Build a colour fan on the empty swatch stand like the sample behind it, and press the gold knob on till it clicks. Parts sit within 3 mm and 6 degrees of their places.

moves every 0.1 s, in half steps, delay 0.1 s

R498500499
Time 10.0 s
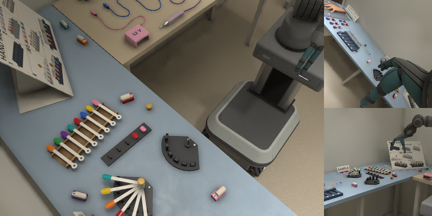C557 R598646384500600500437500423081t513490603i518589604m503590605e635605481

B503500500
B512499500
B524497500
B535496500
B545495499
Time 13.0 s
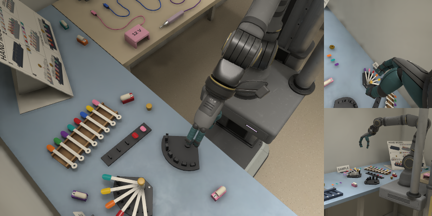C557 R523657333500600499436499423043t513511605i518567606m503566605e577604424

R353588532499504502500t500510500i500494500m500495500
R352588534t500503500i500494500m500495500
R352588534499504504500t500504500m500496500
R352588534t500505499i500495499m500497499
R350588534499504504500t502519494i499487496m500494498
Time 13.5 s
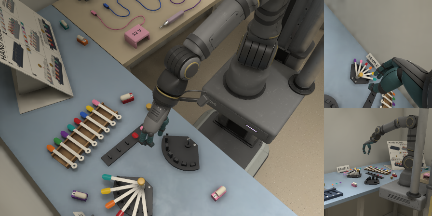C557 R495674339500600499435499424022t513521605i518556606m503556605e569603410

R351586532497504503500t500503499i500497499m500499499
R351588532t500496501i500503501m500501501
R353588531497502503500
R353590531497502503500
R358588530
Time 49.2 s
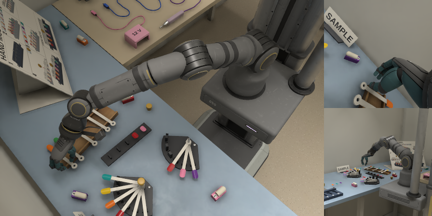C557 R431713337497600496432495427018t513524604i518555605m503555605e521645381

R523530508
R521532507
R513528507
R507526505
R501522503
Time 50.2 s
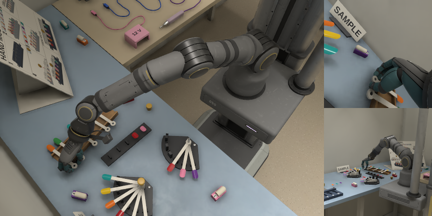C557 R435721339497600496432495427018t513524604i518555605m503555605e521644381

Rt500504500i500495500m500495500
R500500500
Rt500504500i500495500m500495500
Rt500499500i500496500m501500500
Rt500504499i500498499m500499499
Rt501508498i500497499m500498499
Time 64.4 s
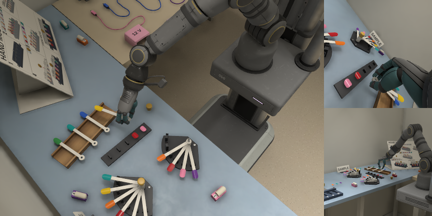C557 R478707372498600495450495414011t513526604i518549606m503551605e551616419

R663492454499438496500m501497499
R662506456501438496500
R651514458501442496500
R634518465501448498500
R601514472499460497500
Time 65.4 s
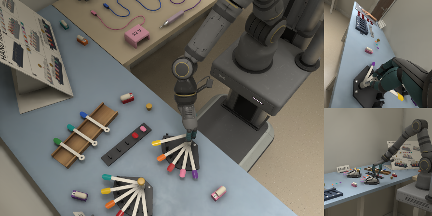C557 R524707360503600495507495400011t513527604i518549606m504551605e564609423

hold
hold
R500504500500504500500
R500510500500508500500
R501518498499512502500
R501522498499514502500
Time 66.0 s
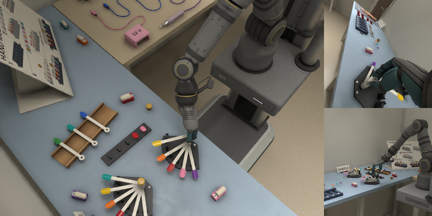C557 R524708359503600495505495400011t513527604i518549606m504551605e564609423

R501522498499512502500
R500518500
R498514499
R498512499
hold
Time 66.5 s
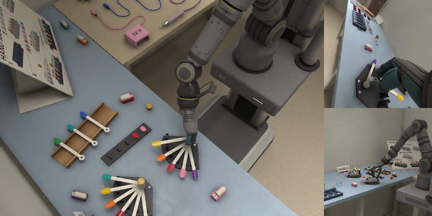C557 R525712359502600494499494400011t513527604i518549606m504551605e563609422

hold
R499502502
hold
hold
Rt502508498
R500504500501500498500
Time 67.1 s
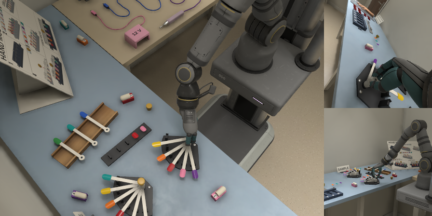C557 R524712359501600494499494400011t513527604i518549606m504551605e562610422

R498510499501500496500e496506488
R498516499500500494500
R498520499501500492500
R498518499
hold
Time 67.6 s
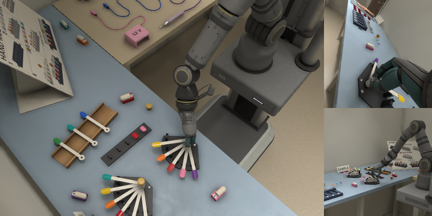C557 R524715359505600495499495400011t513527604i518549606m504551605e561611420

hold
R499502502
hold
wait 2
R500498500500496500500
R500496500499494497500
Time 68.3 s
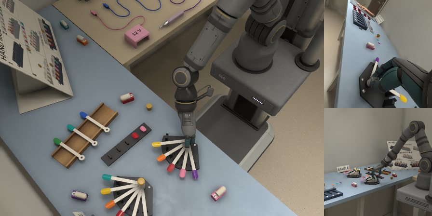C557 R524716359506600495499495400011t514527604i518549606m504550605e560612419

R498496499500492494500
R497498501500494489500
R497500501501496485500
R497504501503498486500
R497504501502498488500
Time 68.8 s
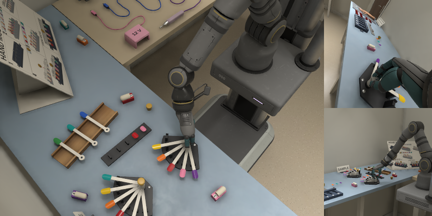C557 R524716359511599495503495400011t514527604i518549606m504551605e558613418

hold
R500502500501500496500i499494498m500499500
hold
hold
hold
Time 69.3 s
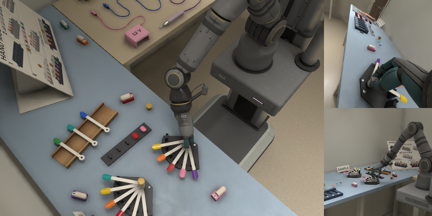C557 R524716359515599496503496400011t514527604i518549606m504550605e557614417

Rt500504499i500497499
Rt500501500i501500500m500499500
R500502500500500500500t500499500i500501500m500501500
Rt500498500i500502500m500502500
Rt500498500i499502500m500503500
Rt500497500i500503500m500504501
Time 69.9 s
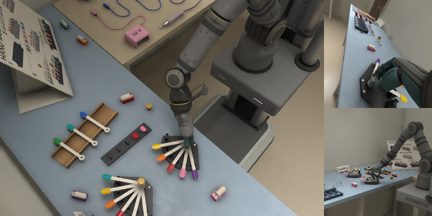C557 R524716359515599496503496400014t513525605i518551606m504551604e557614417

Rt500495500i500508500m500509501
Rt500496500i500507499m500510501
Rt500498500m500509501
Ri500501500m500501500
Rm500498500
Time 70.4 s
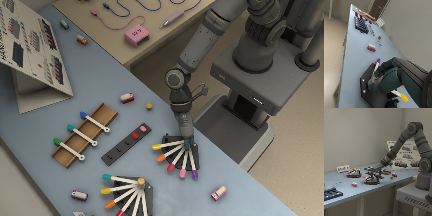C557 R524716359515599496503496400027t513520605i518559606m504560605e557614417

Rm500497500
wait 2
R499488502t500502500i500498500m500498500
R497474501t500505499i500495499
R494454500500502500500t500503500i500497500m500498500
R481442500499506502500t500502500i500498500
R441446498499516504500t500505499i500496499m500498499
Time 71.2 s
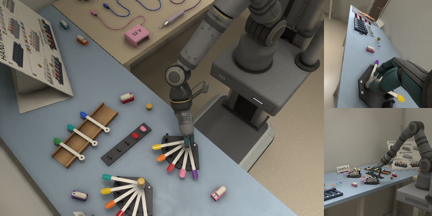C557 R524712359515599496503496400020t513523604i518555605m504557605e558613418

R397458497500528506500t499500500i500500499m500498500
R359472497500538506500i500501500
R339480498501546509500
R331488497501548509500t500499500
R329496497503548510500
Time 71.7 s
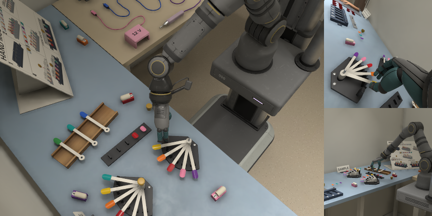C557 R502705358510599494482496402019t512524604i518555605m504555605e556614418

R329508497503548510500
R330518495502548511500
R332528495502548511500
R334536496503548510500
R347538494503544510500
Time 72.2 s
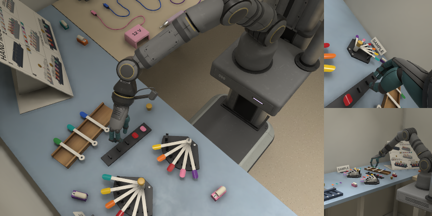C557 R468707358502600494452496412019t512524604i518555605m504555605e544626411

R366536495504538508500
R400528494502528507500
R431520497502520505500
R461512497501512504500
hold
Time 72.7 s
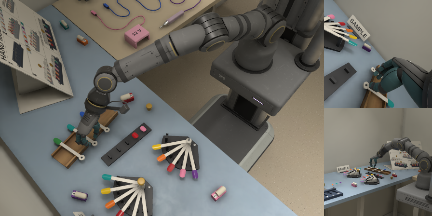C557 R446713357498600496434496425019t512524604i518555605m504555605e534645406

hold
hold
hold
R505506504
R509512505
R516522508
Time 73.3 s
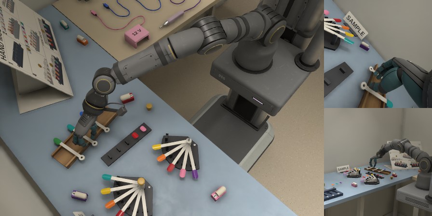C557 R445713357497600496433495426019t512524604i518555605m504555605e533648406

R521530507
R519532507500498500500
R513528505
R508524503
R504520501e500508494
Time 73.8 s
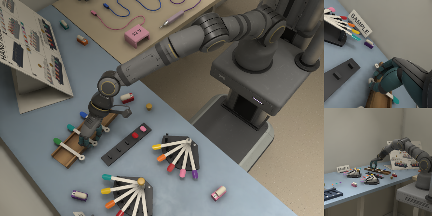C557 R448719358496600496433495426019t512524604i518555605m504555605e534646406

R502514501
hold
hold
hold
hold
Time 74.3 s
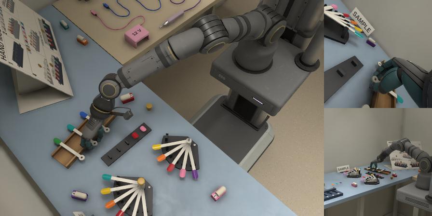C557 R448721358497600496433495426019t512524604i518555605m504555605e534647405

Rt500505500i500495500m500495500
hold
Ri500495500m500495500
Rt500501500i500499500m500499500
Rt501505499i500497499m500499499
Rt501508497i500496498m500498498
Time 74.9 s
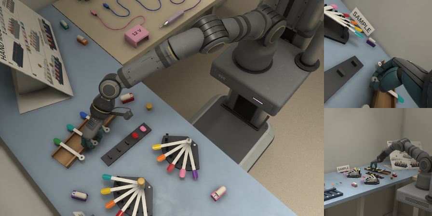C557 R448721358496600496433495426013t513526605i518551606m504551606e534647405

R499492502t501508498
R499482502t500508498i499496499m500496499
R502464501
R506448500t500507498
R530438500500496500500
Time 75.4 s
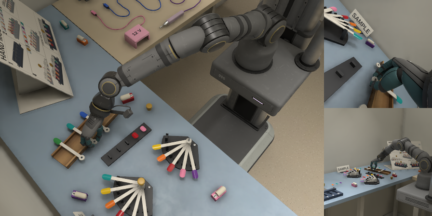C557 R448718358496600496433495426011t513527604i517551605m504551606e534646405

R570440501500488500500
R609446503499482497500
R641452503499476497500
R657458501499474497500
R665464501501474498500
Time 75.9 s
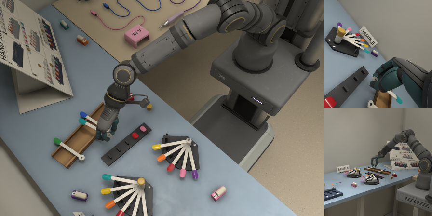C557 R465707359497600495440494420011t513527604i517551605m504551606e543629408

R667476502501472498500
R669486503501472498500
R669498503501472496500
R668508505501472496500
R660516504501474496500
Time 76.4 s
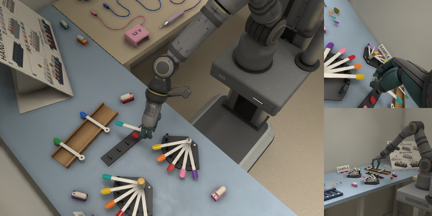C557 R497704359498600495456494410011t513527604i517551605m504551606e559612418

R645518505499476497500
R616516503499480497500
R584512502501486498500
R552508502501492498500
R527504501501496498500
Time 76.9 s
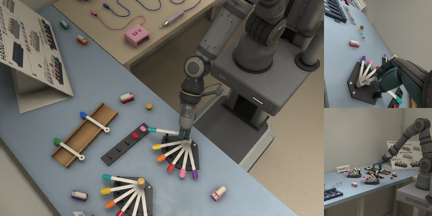C557 R522706359500600494469495405011t513527604i517551605m504551606e569607425

hold
hold
hold
hold
R499508497501500504500
R499518497501502509500
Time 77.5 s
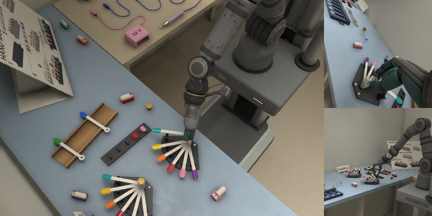C557 R525707360501600494470495405011t513527604i517551605m504551606e570606426

R501524498500502511500
R501526498501502509500t499507498
R500522500
R500520500
hold
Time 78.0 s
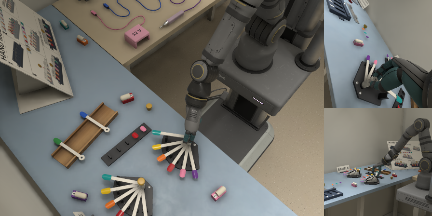C557 R525711359495600495469494405011t512527604i517551605m504551606e568607424

hold
hold
hold
hold
R498500499499502497500
R498500499499502496500
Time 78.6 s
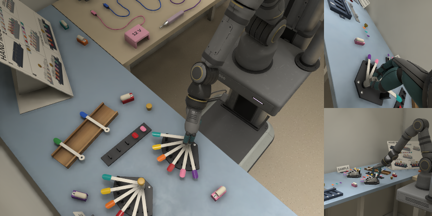C557 R525712359495600495469494405011t512527604i517550605m504551606e568607423

R497504501498504495500
R497506501499502496500
R499512502499502496500
R498514499
R500512500
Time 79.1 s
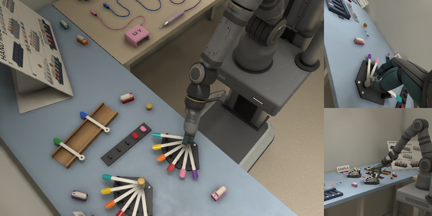C557 R525714359498600494467494406011t512527604i517550605m504551606e567608423

hold
hold
hold
hold
Rt500503499i500498499m500498499
Rt500499500i500499500m500499500
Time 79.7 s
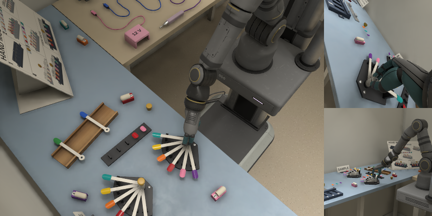C557 R525715359498600494467494406011t512527604i517550605m504551606e566608422

Ri500501500m500501500
Rt500499500i500502500m500502500
Rt500498500i500503500m500503500
Rt500497500i500503500m500503500
Rt500495500i500506500m500508500
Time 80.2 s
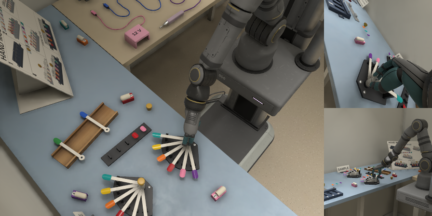C557 R525715359498600494467494406015t512525604i517553605m503553605e566608422

Rt501496500
hold
Rm500501500
Rm500499500
Rm500498500
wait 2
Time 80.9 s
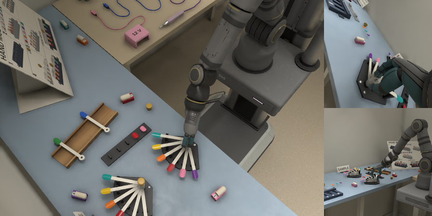C557 R525715359498600494467494406026t512520604i517559605m503559605e566608422

R498488499t500497500i500502500m500502500
R497476501
R492458506500498500500i500502500
R481448519500494500500
R452448545500484500500
R424456575500476500500
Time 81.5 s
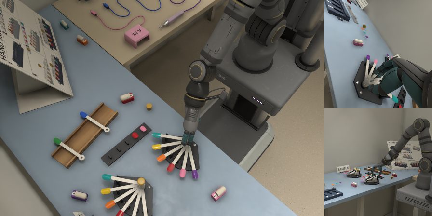C557 R524710360498600494468494405031t512517604i517561605m503561605e568607425

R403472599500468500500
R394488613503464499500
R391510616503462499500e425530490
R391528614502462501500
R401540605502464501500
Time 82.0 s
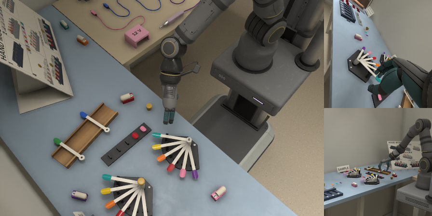C557 R507704377500600494488494401031t512517604i517561605m503561605e562608428

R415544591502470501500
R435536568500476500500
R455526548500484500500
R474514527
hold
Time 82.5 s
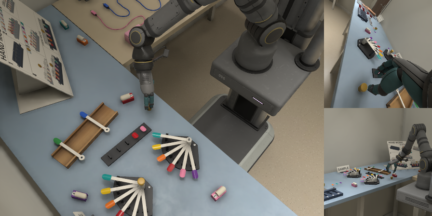C557 R490711394501600494508494400031t512517604i517561605m503561605e546617426

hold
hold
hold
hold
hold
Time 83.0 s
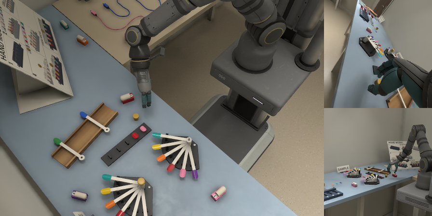C557 R489712396501600495510495401031t512517604i517561605m503561605e544619427

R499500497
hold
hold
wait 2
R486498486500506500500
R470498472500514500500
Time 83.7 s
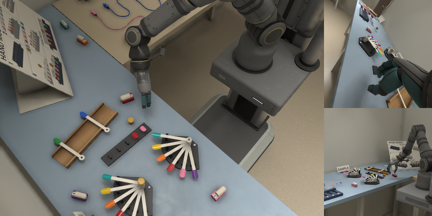C557 R489712395501600495510495401031t512517604i517561605m503561605e544619427

R440498447500528500500
R421500429500538500500
R421500429500538500500
R434500440499532502500
R460498463499520502500
